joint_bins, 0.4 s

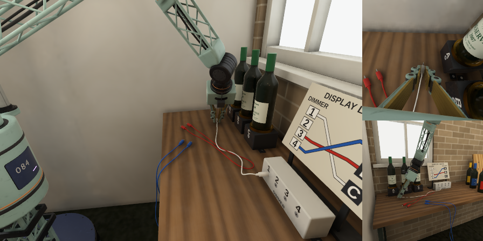R joints -6 59 84 -131 -40 -114, 952 265 34, 8 50 -86, 99 -15 0, 13. Torso joints 143. Camera 724 -607 466, 4 90 -44, 100 -7 -6

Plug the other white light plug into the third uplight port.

133 112 147 143 144 161 0 128
